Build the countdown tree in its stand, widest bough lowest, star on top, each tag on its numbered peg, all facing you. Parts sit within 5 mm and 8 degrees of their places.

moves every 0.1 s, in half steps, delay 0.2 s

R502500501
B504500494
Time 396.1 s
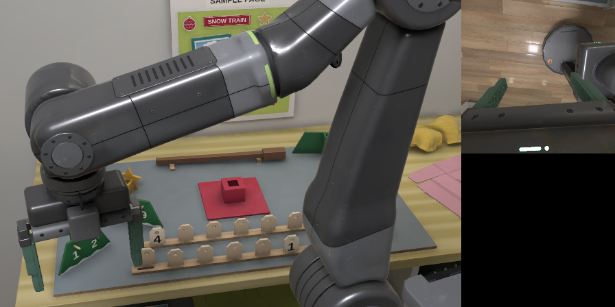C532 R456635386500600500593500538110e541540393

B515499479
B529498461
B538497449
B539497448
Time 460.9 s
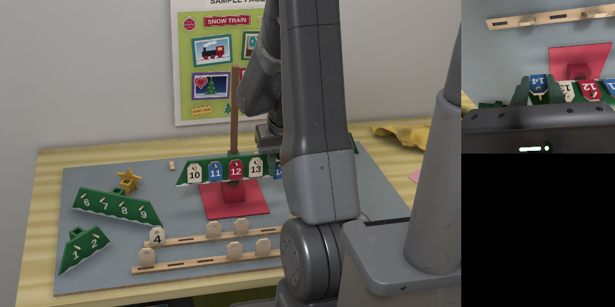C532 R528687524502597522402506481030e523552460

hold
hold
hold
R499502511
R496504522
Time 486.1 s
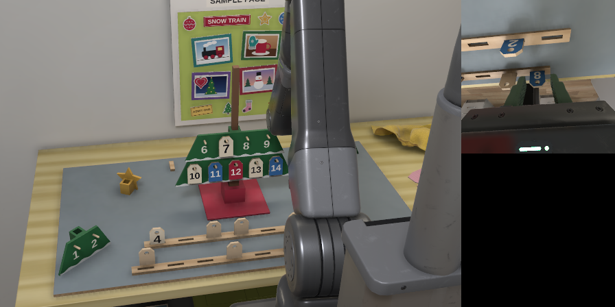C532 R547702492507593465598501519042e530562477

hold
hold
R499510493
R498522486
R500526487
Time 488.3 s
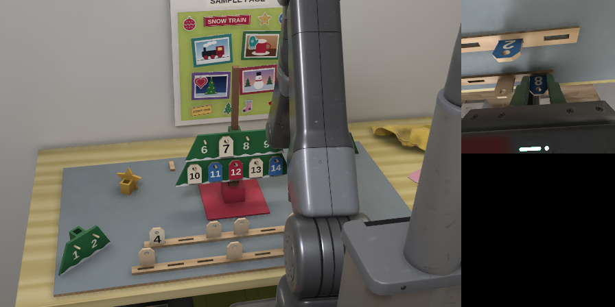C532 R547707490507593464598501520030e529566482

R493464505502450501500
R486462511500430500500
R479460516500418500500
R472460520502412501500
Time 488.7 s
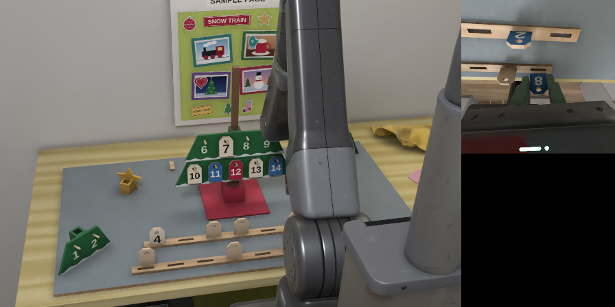C532 R546702490511593466594501533030e527561475

R469462522502410501500
R469464522502412501500
R466464523502412501500
R465466525502412501500
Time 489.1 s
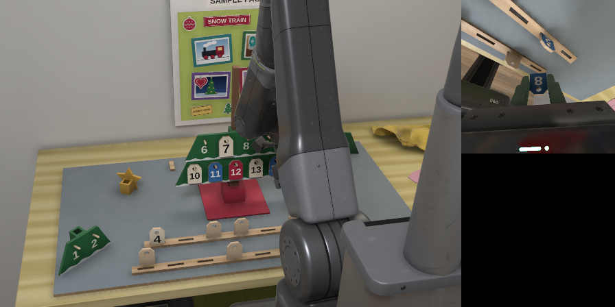C532 R541693494528594479558501582030e519555465

R462466526500412500500
R462466528499412502500
R462468528499412502500
R461468530501412503500
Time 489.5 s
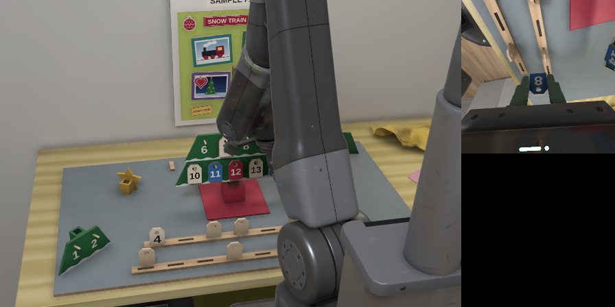C532 R534686500535594501495500600030e517550454

R459470529501410503500
R457470528500412500500
R457472528500414500500
R462474528499418502500
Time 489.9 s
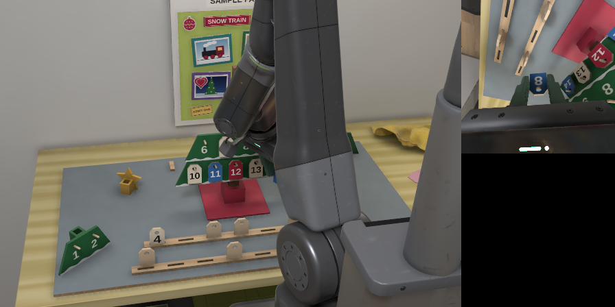C532 R524678507523594524428500570030e520546445

R466476528499426502500
R470480525500434500500
R474486525500440500500
R480490526500454500500
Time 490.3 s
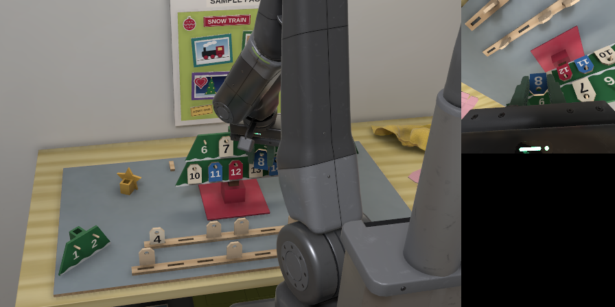C532 R515673513506594532401500517030e522545440

R486494524500468500500
R494498517500484500500
R497500510500494500500
hold
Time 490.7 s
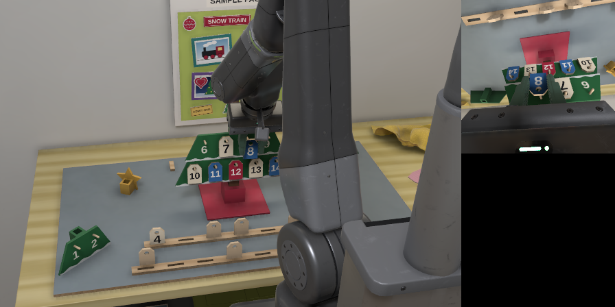C532 R511671519494594532402500483030e523545441

hold
hold
R499502511
R497504523501500498500
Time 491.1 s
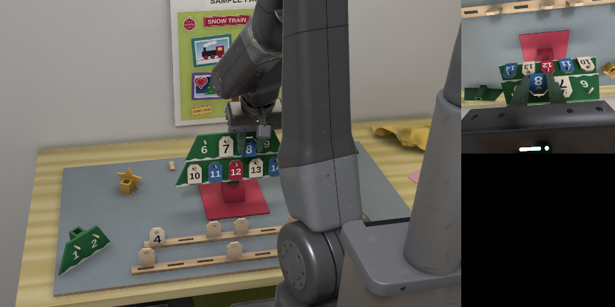C532 R510671520493594532402500480030e523545442

R496506527
R496506522500500500510
R498504513500500500506
R500500504
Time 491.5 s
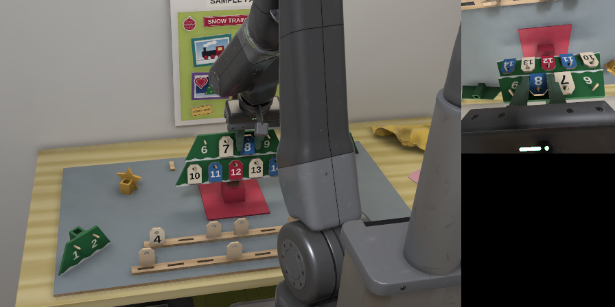C532 R509672525494595532402501480030e521546445

hold
hold
hold
hold
hold
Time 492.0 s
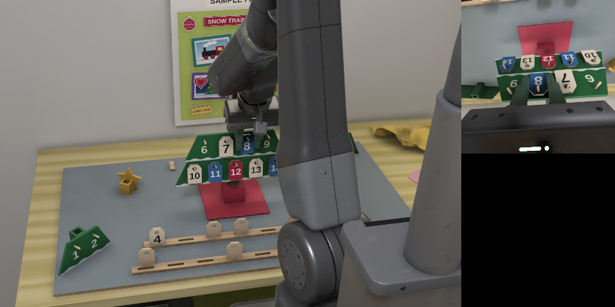C532 R509672526494595532402501480030e521547447

hold
hold
R504490487
R506482474500504500500
R507482468500522500500
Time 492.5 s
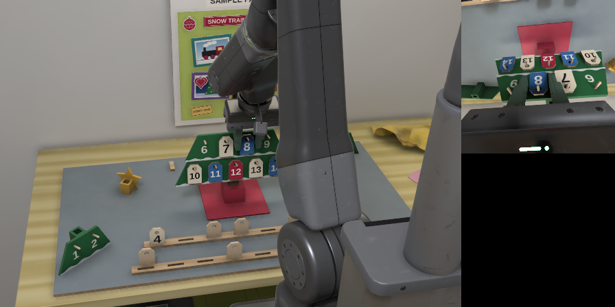C532 R509672526494595532402501480036e521547447

R509490469497540501500
R510500467496556500500
R509510464496570500506
R504516462496580503500
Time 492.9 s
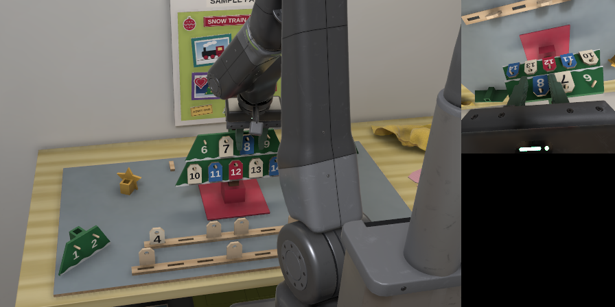C532 R511669520499595532400500495036e522545441

R500520460496586503500
R495522462496590503500
R490526462496592504500
R485528463496592504500
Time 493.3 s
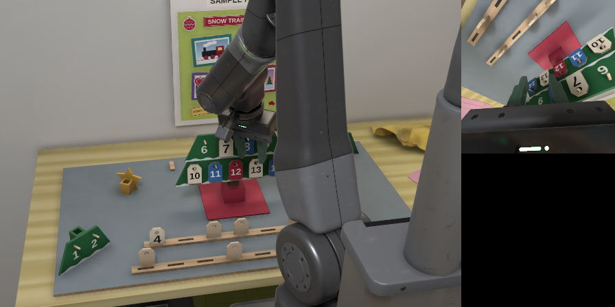C532 R512672512514596525413500549038e519546441

R483528467497592505500
R479530471499592506500
R475530474499592506500
R470530479499592506500
